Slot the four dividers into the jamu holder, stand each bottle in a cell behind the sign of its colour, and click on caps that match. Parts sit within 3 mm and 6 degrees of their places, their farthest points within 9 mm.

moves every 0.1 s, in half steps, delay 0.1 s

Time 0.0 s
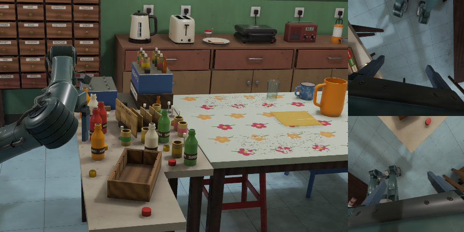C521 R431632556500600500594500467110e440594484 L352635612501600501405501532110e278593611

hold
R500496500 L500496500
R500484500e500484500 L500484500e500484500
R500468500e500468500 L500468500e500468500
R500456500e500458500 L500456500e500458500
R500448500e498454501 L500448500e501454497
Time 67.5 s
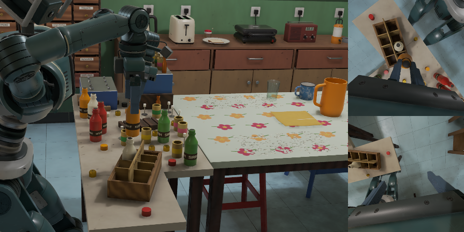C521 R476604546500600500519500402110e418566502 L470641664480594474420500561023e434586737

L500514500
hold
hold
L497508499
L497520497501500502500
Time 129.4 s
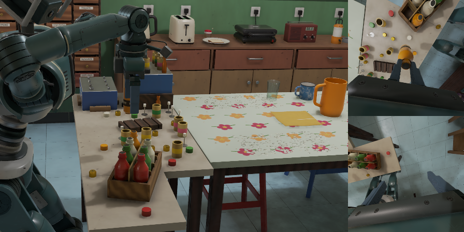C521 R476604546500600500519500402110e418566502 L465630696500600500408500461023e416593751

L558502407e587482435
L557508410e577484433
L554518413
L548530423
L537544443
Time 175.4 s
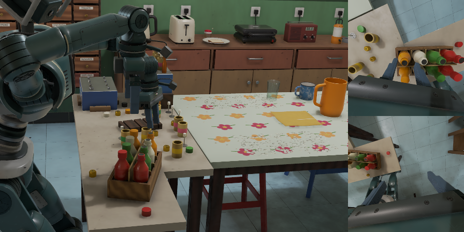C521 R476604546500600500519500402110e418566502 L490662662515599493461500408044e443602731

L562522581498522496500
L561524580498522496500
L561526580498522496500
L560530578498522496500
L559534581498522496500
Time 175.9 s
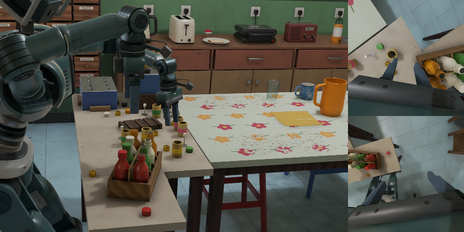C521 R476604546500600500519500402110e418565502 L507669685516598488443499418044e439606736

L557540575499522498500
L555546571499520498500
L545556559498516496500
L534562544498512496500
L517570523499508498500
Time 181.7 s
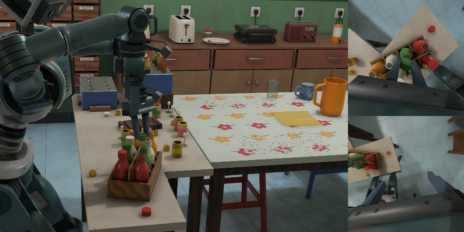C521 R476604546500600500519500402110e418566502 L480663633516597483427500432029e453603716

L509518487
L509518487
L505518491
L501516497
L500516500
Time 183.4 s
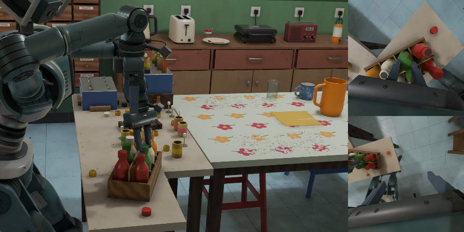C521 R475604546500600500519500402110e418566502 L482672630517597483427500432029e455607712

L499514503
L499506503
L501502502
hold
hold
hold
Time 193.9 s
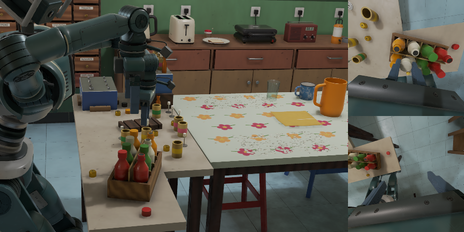C521 R476604546500600500519500402110e418566503 L481658649499600501487500401029e452598717

L506528489
L502518499
L500506500
hold
hold
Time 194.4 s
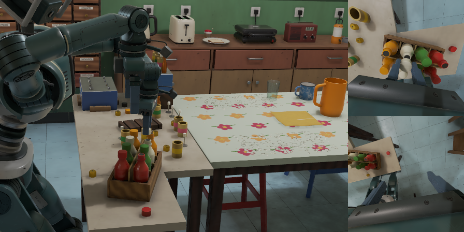C521 R476604546500600500519500402110e418566502 L483663646500600500487500401029e453600715

L505510497
L510520498
L507522497
L504520498
L502520499
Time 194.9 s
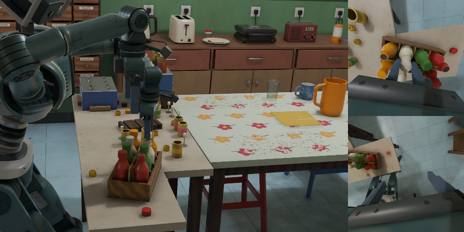C521 R476604546500600500519500402110e418566502 L484667646500600500487500401029e454602714

L502520499
L500518500
L500518500
hold
L500504500
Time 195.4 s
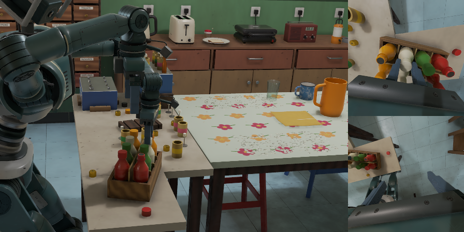C521 R476604546500600500519500402110e418566502 L484672646500600500487500401029e454605713

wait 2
L500508500
L500516500
L500522500
L500524500
L500526500
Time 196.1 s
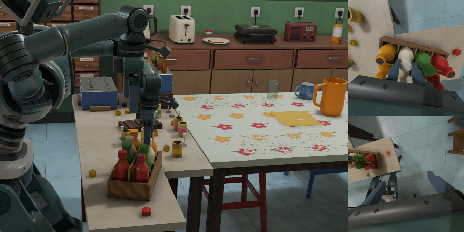C521 R475604546500600500519500402110e418566502 L484672646500600500487500401029e454605713

L500524500
L500514500
L500504500
L500502500
hold
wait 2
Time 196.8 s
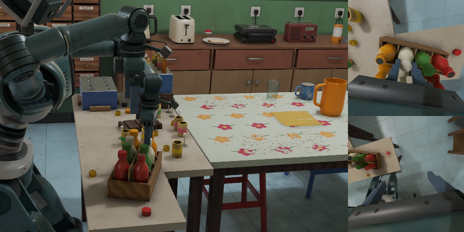C521 R476604546500600500519500402110e417566502 L484672646500600500487500401029e454605713

L500502500500500500512
hold
hold
hold
L500498500
L500486500
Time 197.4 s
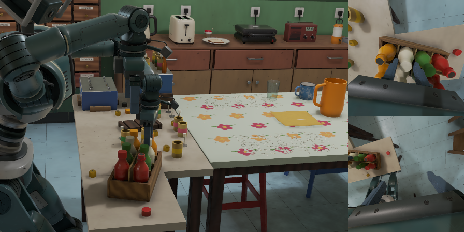C521 R476604546500600500519500402110e418566503 L484673646500600500487500401041e454605713

L501474502
L501460506499498498500
L497454517499496498500
L493462543499490498500
L488474569501482497500e464478561
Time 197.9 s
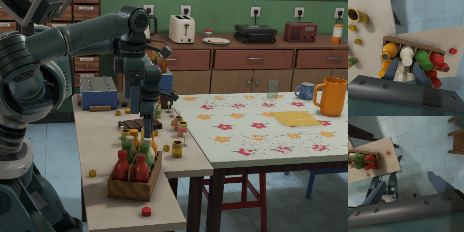C521 R476604546500600500519500402110e418566502 L484665647501600500489500401041e453601716

L483486592501478497500e449482576
L481496601501476497503
L480502604501474497500
L480506604501474497500
L481508606501474497500
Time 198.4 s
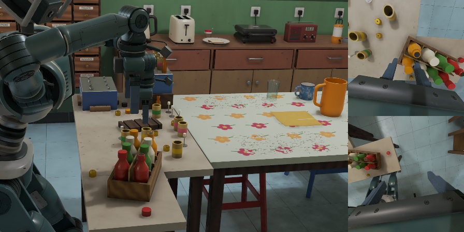C521 R476604546500600500519500402110e418566502 L480661672504600500509500400044e439598736

L480510604503476497500
L480512604503476497500
L480512604503474497500e421500543
L481512606503474497500
L481512606503476497500
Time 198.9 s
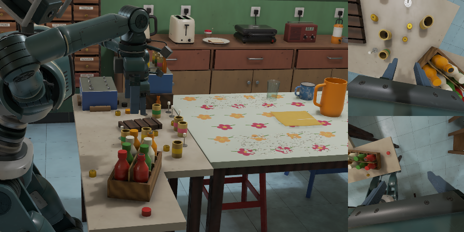C521 R476604546500600500519500402110e417566503 L474664703508600503536500407044e412600753

L480514604503476497500
L480514604503474497500
L481512606503474497500
L480512604503474497500
L478512605504476498500
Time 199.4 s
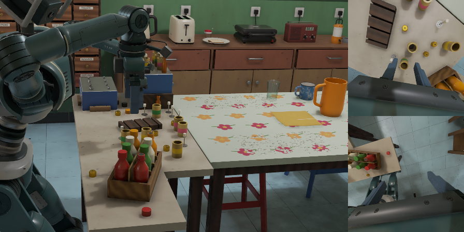C521 R476604546500600500519500402110e417566503 L469667730510599506555499416044e396603758

L478512605504476498500e455502503
L481512606505474496500e461500502
L481514606505474496500e468502502
L478514605504476498500e476502500
L478514605504476498500
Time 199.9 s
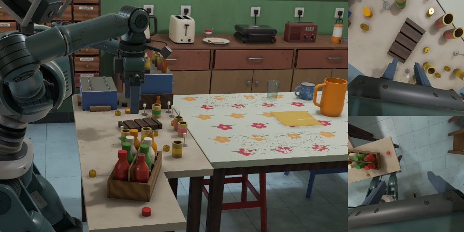C521 R476604546500600500519500402110e418566502 L464671759511599511573499432044e384604759

L480516604505474497500
L479516602505474497500
L479518602504476498500
L479522602504476498500
L481526601505476497500
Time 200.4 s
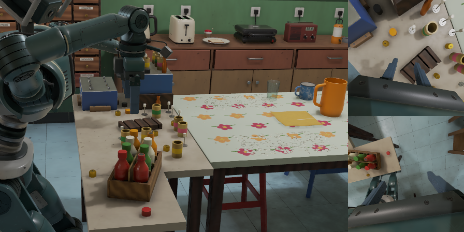C521 R476604546500600500519500402110e418566502 L458675788509598516587500451044e382605759

L481530597505476497500
L484538580504480498500
L488546556504486500500
L494558529
L498564510e531514495
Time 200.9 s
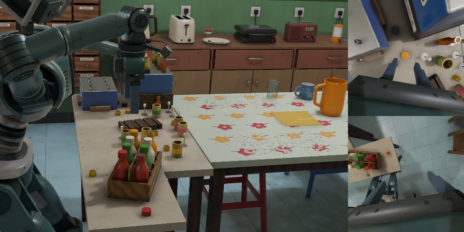C521 R476604546500600500519500402110e418566502 L453686812507597521595500470044e393609758

L501552502
L502534499
L499518498
hold
hold
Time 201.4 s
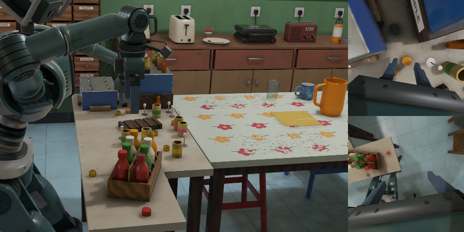C521 R476604546500600500519500402110e418566502 L453697813507597522595500470044e397611757

L504510498
L506522499
L506532499
L504536498
L500530500
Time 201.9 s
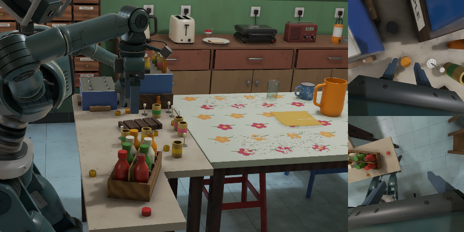C521 R476604546500600500519500402110e418566502 L454701812507597522595500470044e399614757

L500522500
L498512501
hold
hold
L502500499500500500460
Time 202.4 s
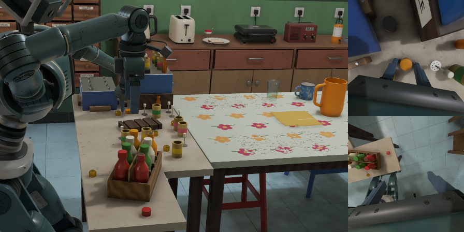C521 R476604546500600500519500402110e418566502 L454706812507597522595500470044e402617756

L500500500500498500460
L500500500500500500460
L500500500500500500467
hold
hold
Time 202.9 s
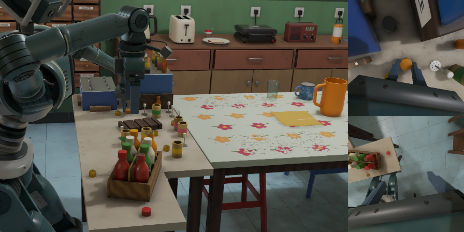C521 R476604546500600500519500402110e418566502 L454706812507597522596500471029e402617756

hold
hold
L500486500
L500470500
L500444500
L500422500
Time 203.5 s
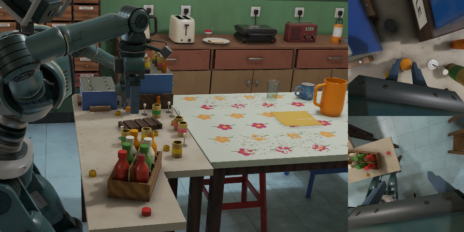C521 R476604546500600500519500402110e418566502 L454701812506597522596500471029e400615756

L500414500
L502420495
L507434472500502500500
L512448446500506500500
L517458422500508500500
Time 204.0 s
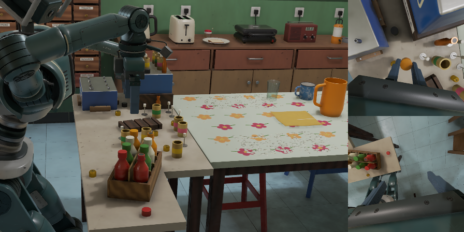C521 R476604546500600500519500402110e418566502 L455681808507597522595500469029e390606759

L519464408498510501500
L521470398498510501500
L522474395498510501500
L521478398499510498500
L521480398499510498500
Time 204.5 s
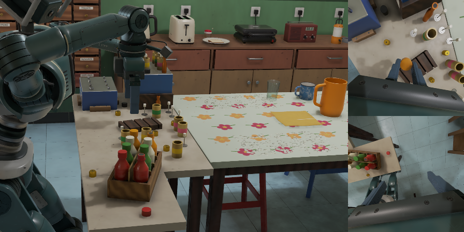C521 R476604546500600500519500402110e418565502 L460672782509597521592500461029e382604759

L522482395498510501500
L523482392498510501500
Re500502500 L521484393498510501500e530490499
L520484396498510501500e537486498
L523482397500512500500
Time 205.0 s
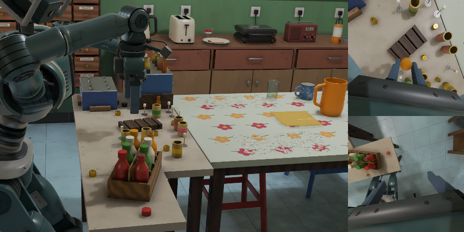C521 R476604546500600500519500402110e418566502 L466667753511597520588500452029e386603759

L521484393500512500500
L522484395498510501500
L522484395498510501500
L521484393499510498500e569486483
L522484395499510498500e575482476
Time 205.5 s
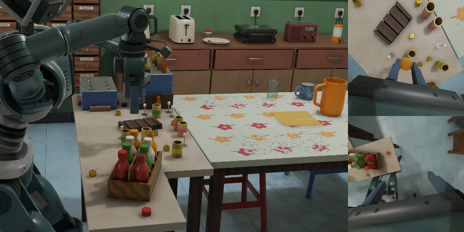C521 R476604546500600500519500402110e418566502 L471662724513597519582500443029e401601757

L522484395498510501500e581482469
L522484395498512501500e582484462
L522484395500512500500
L521488393500510500500
L521490393499510498500
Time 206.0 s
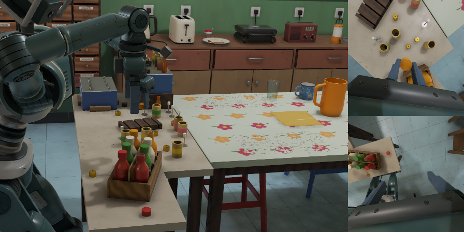C521 R476604546500600500519500402110e418566502 L477658695515597518576500435029e423596747

L521492393497510499500
L522496395498510501500e574492426
L521502398500510500500e567494425
L516514415499510498500e551502434
L513522437
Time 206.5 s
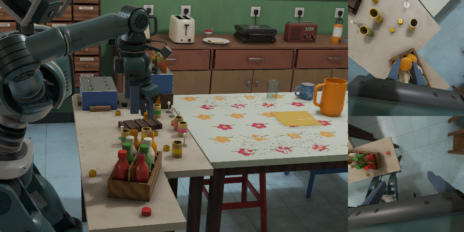C521 R476604546500600500519500402110e418566502 L483657664517597516569500428029e447595725

L506526464498504501500
L503526488
L501518497
hold
hold
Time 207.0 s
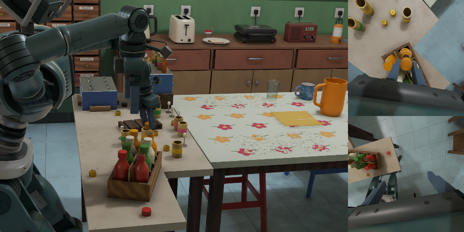C521 R476604546500600500519500402110e418566502 L484663659516597515568500427029e450598721

hold
L505508506
L510518511
L508524512
L506522508
L503520503
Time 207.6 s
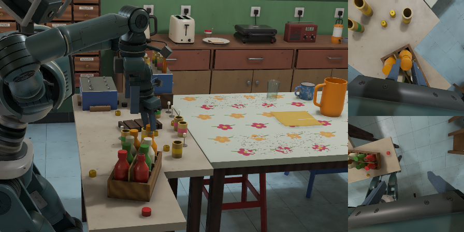C521 R476604546500600500519500402110e418566502 L485666661516597515568500427029e450599722

L500520500
L500520500
L500520500
L500512500
L500504500
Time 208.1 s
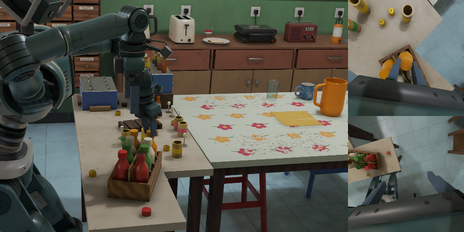C521 R476604546500600500519500402110e418566502 L485671661516597515568500427029e450602722

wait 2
L500508500
L500516500
L500522500
L498526501
L498528501
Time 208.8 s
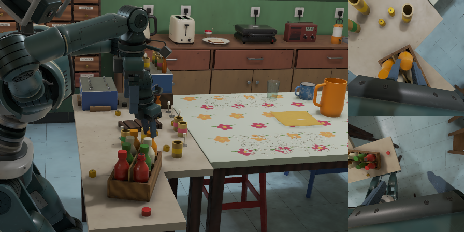C521 R475604546500600500519500402110e418566502 L486672661517597516568500427029e450603721

L498526501
L499516503498500501500
L499506503
hold
L500504500
hold
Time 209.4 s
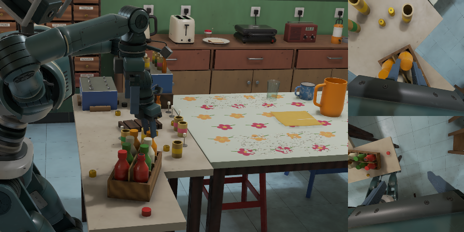C521 R476604546500600500519500402110e418566502 L486672661517597516568500427029e450603722

hold
L500500500
L500496500
L500492500
L500490500
L500492500
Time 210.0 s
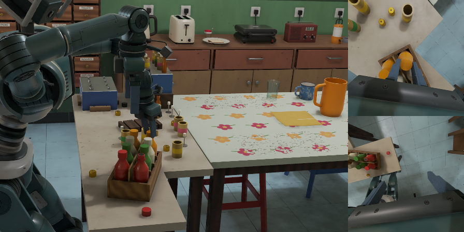C521 R476604546500600500519500402110e418566502 L485671661517597515568500427029e450603722

hold
hold
hold
L500504500
L500508500
L500508500
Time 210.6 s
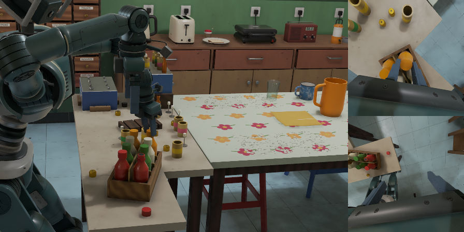C521 R476604546500600500519500402110e418566502 L485671661517597515568500427029e450602722

L500506500
L500504500
L500502500
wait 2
L500502500500500500512
hold
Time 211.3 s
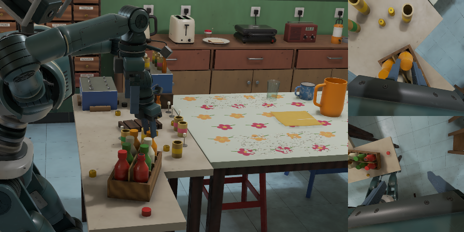C521 R476604546500600500519500402110e418566502 L486672661517597515568500427029e450603722

hold
hold
L500494500
L500482500
L500464504
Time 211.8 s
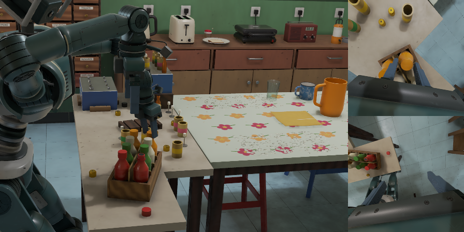C521 R476604546500600500519500402110e418566502 L486671661517597515568500427041e450603722

L497448512
L491442533497500503500
L485444562495500504500e455468556
L481454584494500505500
L477464592494500507500
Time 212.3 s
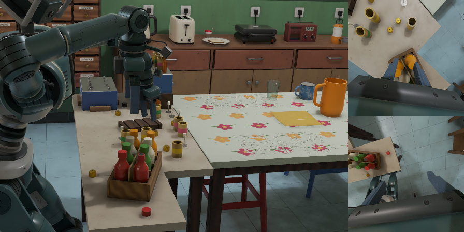C521 R476604546500600500519500402110e418566502 L483657671515598513568499427041e444596729

L475470598495500509503
L474472600493500510500
L473478603493500510500
L475482602493500508500
L475484602494498507500
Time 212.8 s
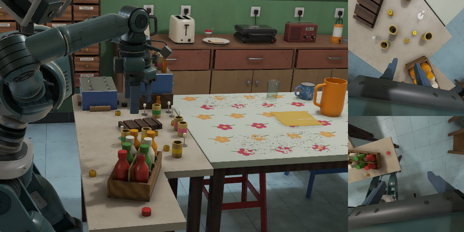C521 R476604546500600500519500402110e418566502 L476650699507600506568500426044e422595748

L473490603495498509500e426500530
L475500598495500509500
L478510585494500507500
L485520562495500504500
L492524535
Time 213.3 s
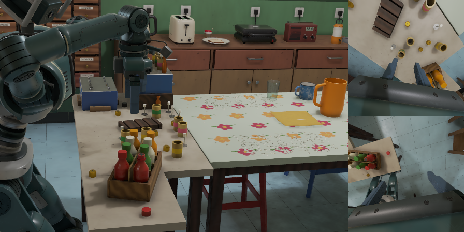C521 R476604546500600500519500402110e418566503 L469650725501600500568499427044e401598757

L498520514501500502500
L499510503
hold
hold
hold
hold
